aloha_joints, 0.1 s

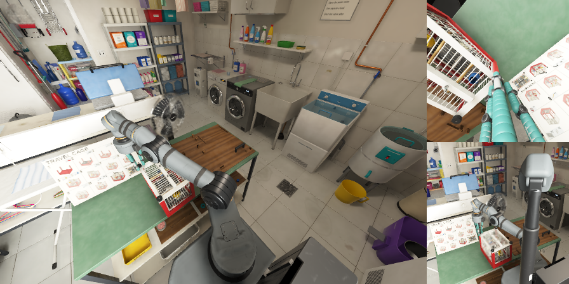R joints 24 -46 70 14 -40 118 161, 676 127 213, 0 0 -100, -1 100 0, 31. Torso joints 845. Base. Camera 6 117 847, 59 -47 -66, -62 -78 0
[0.421, -0.806, 1.215, 0.250, -0.698, 2.064, 2.817, 0.25, 0.845, 0.000, 0.000, 0.000]

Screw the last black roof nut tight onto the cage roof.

[0.421, -0.806, 1.209, 0.263, -0.691, 2.055, 2.767, 0.30, 0.845, 0.000, 0.000, 0.000]
